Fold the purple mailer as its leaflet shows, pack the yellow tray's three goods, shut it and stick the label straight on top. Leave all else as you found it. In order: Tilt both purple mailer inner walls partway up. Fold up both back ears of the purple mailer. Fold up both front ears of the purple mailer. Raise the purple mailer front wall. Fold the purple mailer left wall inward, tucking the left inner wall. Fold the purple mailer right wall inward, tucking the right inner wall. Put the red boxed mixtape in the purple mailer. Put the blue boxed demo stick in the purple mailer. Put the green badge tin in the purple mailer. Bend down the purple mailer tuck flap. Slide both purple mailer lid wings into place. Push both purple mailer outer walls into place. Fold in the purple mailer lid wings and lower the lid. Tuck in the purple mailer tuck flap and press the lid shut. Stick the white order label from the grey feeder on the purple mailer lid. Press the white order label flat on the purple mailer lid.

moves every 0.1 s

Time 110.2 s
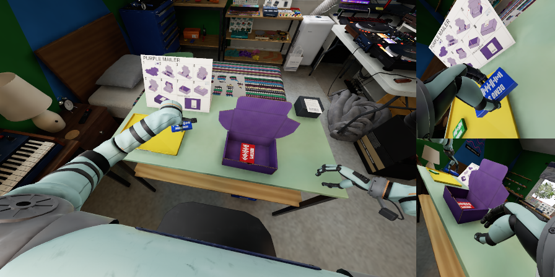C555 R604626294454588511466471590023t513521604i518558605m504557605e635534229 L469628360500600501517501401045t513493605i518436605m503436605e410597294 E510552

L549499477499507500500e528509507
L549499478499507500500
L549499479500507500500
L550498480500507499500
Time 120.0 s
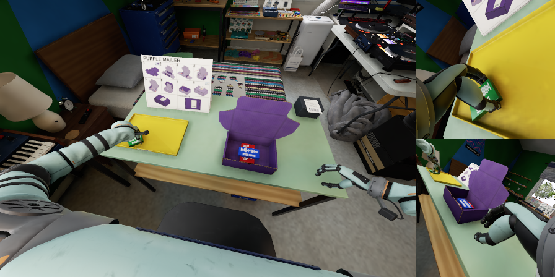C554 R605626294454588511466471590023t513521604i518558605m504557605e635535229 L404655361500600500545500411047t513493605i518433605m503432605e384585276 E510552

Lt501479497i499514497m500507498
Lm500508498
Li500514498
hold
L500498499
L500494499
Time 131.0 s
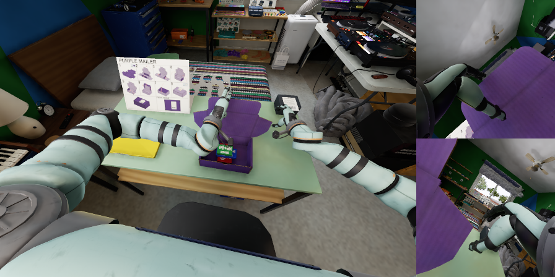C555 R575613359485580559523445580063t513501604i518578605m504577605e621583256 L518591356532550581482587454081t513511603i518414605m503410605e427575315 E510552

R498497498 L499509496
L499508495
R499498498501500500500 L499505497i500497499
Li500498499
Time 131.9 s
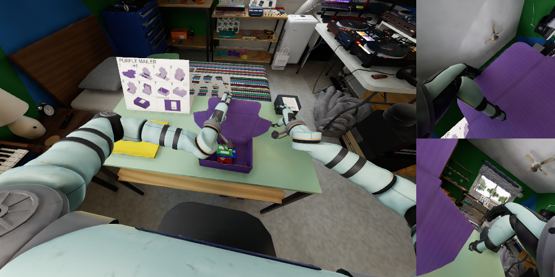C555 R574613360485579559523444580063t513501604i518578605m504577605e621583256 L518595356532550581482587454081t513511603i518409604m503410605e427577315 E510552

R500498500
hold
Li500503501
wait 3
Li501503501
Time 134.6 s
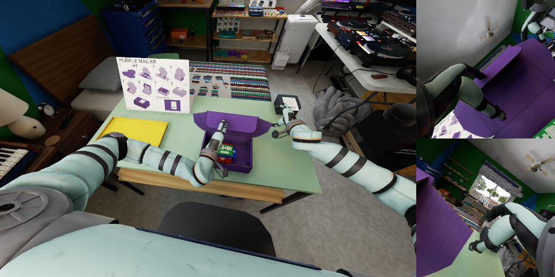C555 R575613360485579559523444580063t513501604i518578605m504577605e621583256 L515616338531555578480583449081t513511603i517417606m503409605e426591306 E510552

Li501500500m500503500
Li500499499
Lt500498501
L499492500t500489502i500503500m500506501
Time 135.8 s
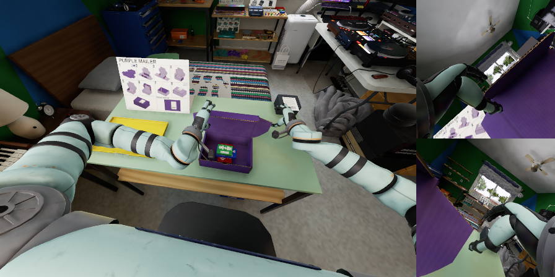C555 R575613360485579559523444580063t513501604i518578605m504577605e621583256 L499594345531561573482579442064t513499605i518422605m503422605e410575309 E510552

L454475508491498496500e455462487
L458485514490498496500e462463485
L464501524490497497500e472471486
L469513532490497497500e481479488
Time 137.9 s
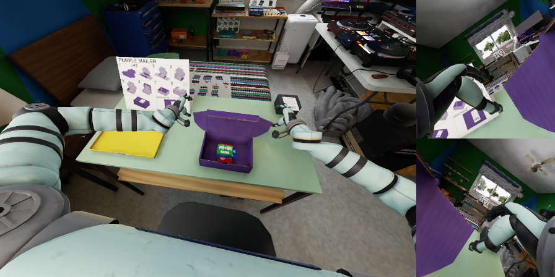C555 R575613359485579559523444580063t513501604i518578605m504577605e621583256 L477613376534579550495555417064t513499605i518422605m503422605e398562306 E510552

R483498494 L515499488
R484499491 L512498485
R487499487e498504498 L508498484
R490499484e500502496 L505498482
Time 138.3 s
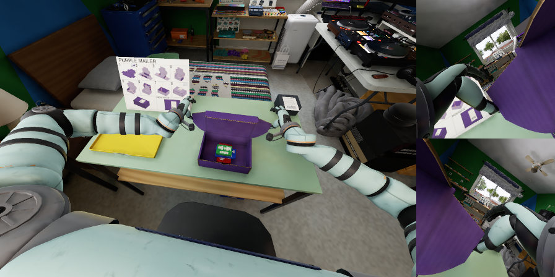C555 R568613356485579559522444580063t510502604i518578605m504577605e619586255 L482613370534579551495555417064t510499604i518422605m503422605e400565306 E510552

R490499484 L504499481
R488499484t505499501 L504499482
R487500485t508499501 L507499482t508501500e502505500
R485500488t510499501 L510499483t510501500e505506502
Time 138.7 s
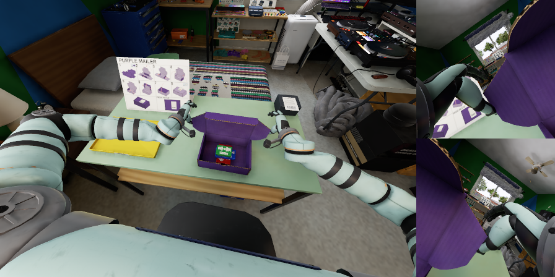C555 R565613350485579559522444580063t507501604i518578605m504577605e620588253 L483613364534579551494555417063t505498604i518422605m503422605e399567305 E510552

R484500490t510499501 L511499485t512501501e507508502
R483499492 L514500487t511500501e509510503
R482499494500499501500t505500500 L516499488500501499500e510508504
R485499497498493502500 L514499492498507498500
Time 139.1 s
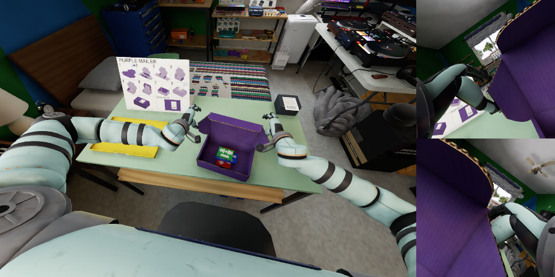C555 R557613346484579559522445580064t516500605i518578605m504577605e617591253 L489614357535579550494555417064t514499605i518422605m503422605e402570306 E510552

R488499499497487504500t501501500 L511498495496513497500
R492500500496484505500t497500500 L508499497495515497500
R493500500496484504500t496500500 L507499498495516497500t500500499
R494500500497484504500t496500500 L507500498495516497500
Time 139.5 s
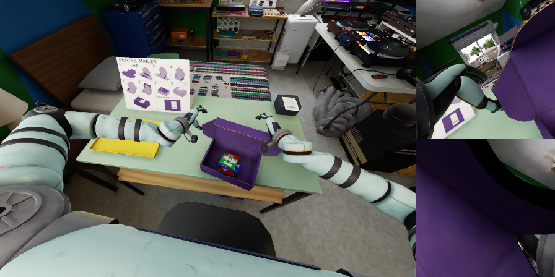C555 R553614346469581551509449586064t516501605i518578605m504577605e621584255 L493614356546580538481551416064t518499605i518422605m503422605e400565306 E510552

R494499501497484505500 L506499498495516497500t497501500
R494499501497483505500 L506499499496516497500t497501500e499491501
R494499501497483505500 L507499499496517497500t497501500e499494501
R495499501497484505500 L506499498495517497500t498500500
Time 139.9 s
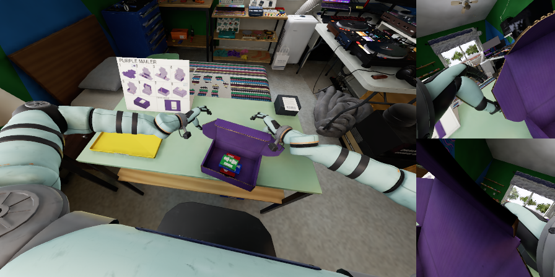C555 R549614346453580537490453588064t513501605i518578605m504577605e624575259 L497615355557580520462547420064t515499604i518422605m503422605e399561306 E510552

R495499501497484504500 L506499498495516496500
R495498501497483504500 L506499499496516496500t499500500
R495499501497483505500 L505499498496516497500
R495499500498484505500 L505499497497516496500
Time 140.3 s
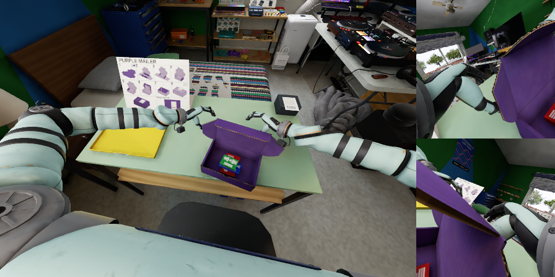C555 R546615346439577518469456584064t513501605i518578605m504577605e623564267 L500615354563577497443544430064t512499604i518422605m503422605e400565306 E510552

R496499498498484504500 L504500496497516496500
R496499497499483504500 L503500495498516496500
R497499497500484504500 L502499495498515496500
R498499497500491503500 L501499496499510497500t501501500e508513500
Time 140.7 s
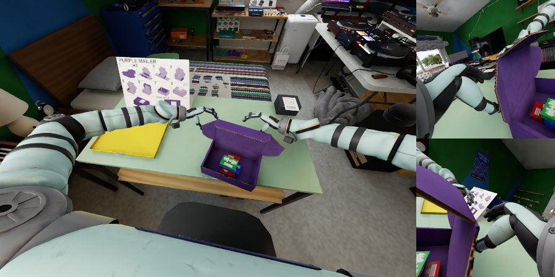C555 R544615345432573502453454575064t513501605i518578605m504577605e619559274 L501615352565573479431545444064t512498604i518422605m503422605e403572306 E510552

R499499497500497501500
R500498498
hold
Lt502500500
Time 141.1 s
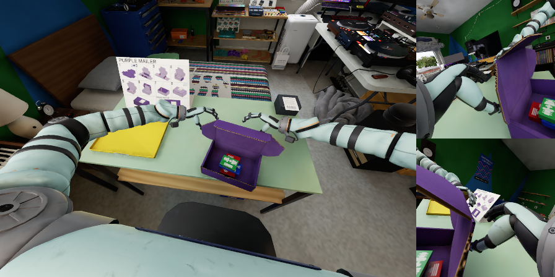C555 R544615345431572500451454574064t513501605i518578605m504577605e618559275 L501615352565572477429546446064t512499604i518422605m503422605e403574305 E510552

hold
hold
R509497498 L495497503
R523494498 L487495510
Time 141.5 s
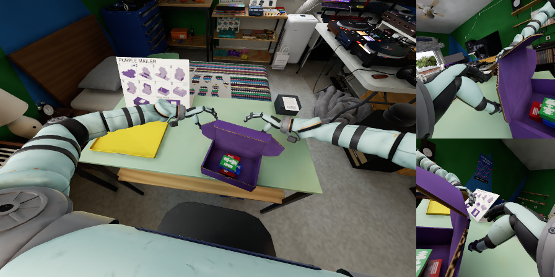C555 R547614345431572500451454574064t513501605i518578605m504577605e619558274 L500615353565572477429546446064t513499604i518422605m503422605e403573305 E510552

R535493492 L479493515
R543494483500500499500 L475491517501501501500t499500500
R546495478 L472496509503502503500
R546496477500500499500 L469505495504504504500
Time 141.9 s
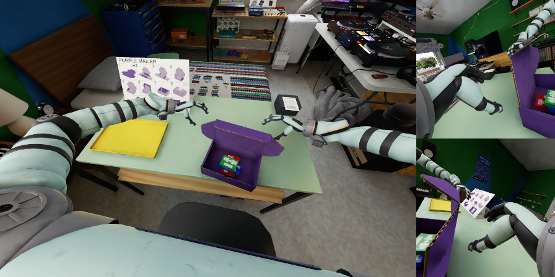C555 R563612339432573500451454574064t513501605i518578605m504577605e626553265 L490613358563574477428546448064t513499604i518422605m503422605e401571304 E510552

R541498473500500498500 L468512485504505504500
R533501467500501497500 L471513481505505505500
R524506460501501496500 L479515475505505505500
R514510454501501495500 L490517469505505505500
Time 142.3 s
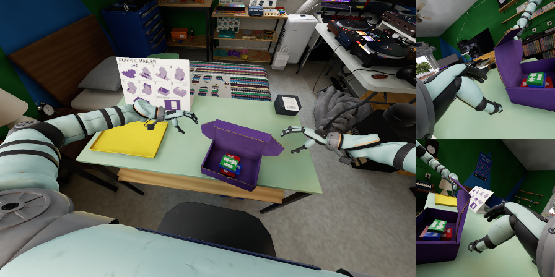C555 R579614323436577502450456575064t513501605i518578605m504577605e632549252 L477621349555581479420544458064t513499604i518422605m503422605e393570298 E510552

R503515453502502494500 L496517466505505505500
R494518455502503493500 L497517465505506505500
R484521458502503491500 L505517469505506505500
R477523462502503491500 L518517475504505505500
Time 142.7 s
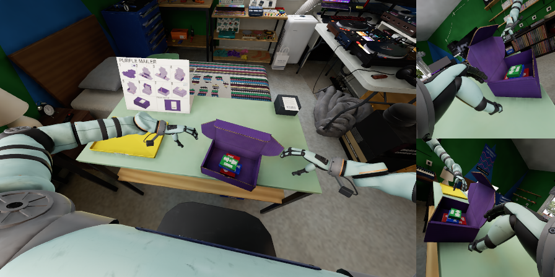C554 R576623305446584508449459576064t513501605i518578605m504577605e636547238 L479629336547586482414540468064t513499604i518422605m503422605e389570294 E510552

R469524475502503491500 L527516480504505505500
R462523492502502491500 L530515481505505505500
R460522505502502492500 L529514486504504504500
R462520511501503493500 L525513492503502502500
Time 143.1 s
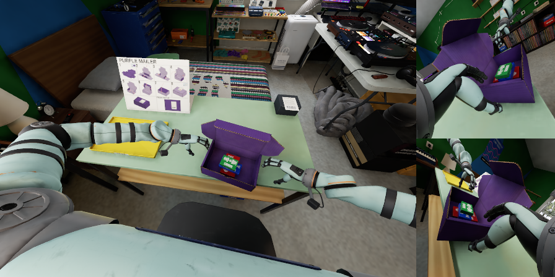C555 R560635302457590512447464577064t513501605i518578605m504577605e635561236 L491636329540590484410536476064t513499604i518422605m503422605e395572300 E510552

R468518514501502494500 L521512496502502502500
R475516516502501496500 L519512497502502502500
R484511512501501498500 L513508498
R494504505 L506502499
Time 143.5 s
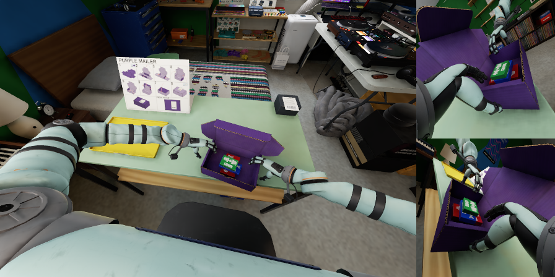C555 R551641308462591514446466577064t513501605i518578605m504577605e630576241 L498641328538591485409535478064t513499604i518422605m503422605e402575304 E510552

hold
hold
hold
hold
hold
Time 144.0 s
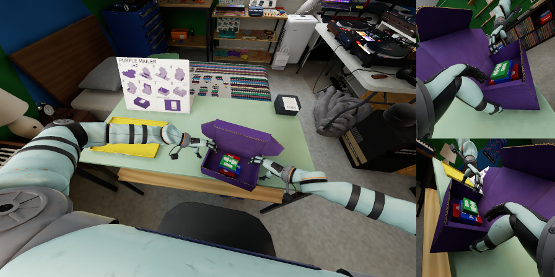C555 R551641308462591514447466577064t513501605i518578605m504577605e629577241 L499641328538591485409535478064t513499604i518422605m503422605e403575305 E510552

R500499500 L499499500
hold
L499498499
hold
hold
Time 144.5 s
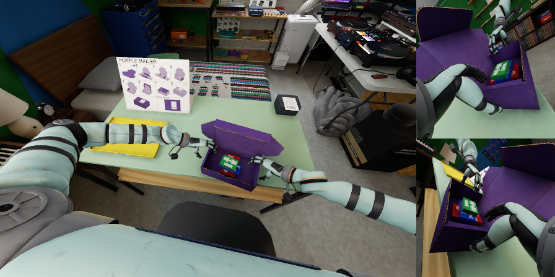C555 R551641308462591514447466577064t513501605i518578605m504577605e629576241 L498641328538591485409535478064t513499604i518422605m503422605e402575304 E510552

R497500500 L502500498
R494501501 L505501497
R494501502 L506501497
R494500502 L506500497
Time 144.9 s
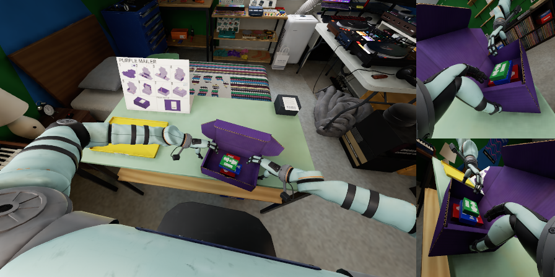C555 R549642309462591514447466577064t513501605i518578605m504577605e628578242 L500642327538591485409535478064t513499604i518422605m503422605e404575305 E510552

R493500501 L506500497
R494500502 L505501497
R495500507501499500500 L501500502500498500500
R496499513501497500500t500502500 L497499507500497500500
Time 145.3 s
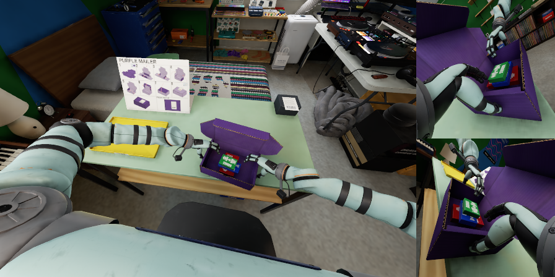C555 R547643311462591514446465577066t513499605i518578605m504577605e627580245 L502643328538591486409535477065t512500604i518422605m503422605e405576306 E510552

R497499519500495500500 L495499510500496500500
R497499523500494500500 L494499513500494500500
R497499524500494500500t500504500 L494499514500493500500
R497498524500494500500 L494499514500494500500t501498500
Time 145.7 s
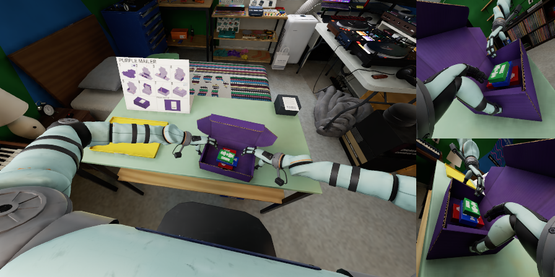C555 R546643322460591511439465571065t512500604i518578605m504577605e625573259 L499643334539591489411534469065t512500604i518422605m503422605e404575305 E510552

R497498524500494499500t501504500 L494498513501494500500
R497498523500494499500t501504500 L495498512501494500500t501497501
R497498520500495500500 L496499511500495500500
R499497516500497500500 L495498509500496500500
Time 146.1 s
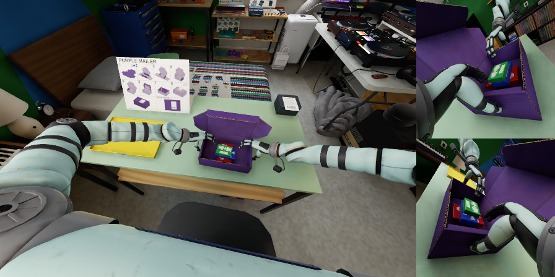C555 R545643331460591507433465566064t512501604i518578605m504577605e618565273 L497643340540591492414534462065t512500605i518422605m503422605e404575305 E510552

R506494507 L490494505500497499500
R515489497500501500500 L483489501501497499500
R526481487502507500500t501500500 L472482496502492499500t500500499
R533475482503513501500t500498500 L464475494502487498500
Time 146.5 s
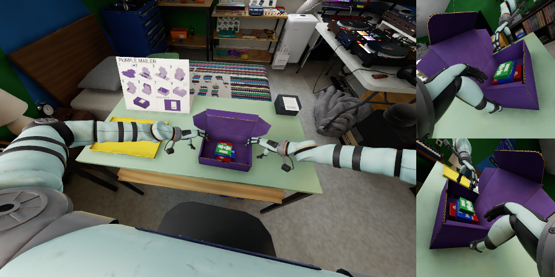C555 R553637329460591512438464570061t513503604i518578605m504577605e622561269 L487637340542591498419536454063t513497605i518422605m503422605e397571301 E510552

R532476486503516502500 L466475498503484498500
R528480494504517502500 L471480505503483497500t500501500
R526483500504518502500 L475483509502483497500
R526484503504518501500 L477484511503482497500e488483491
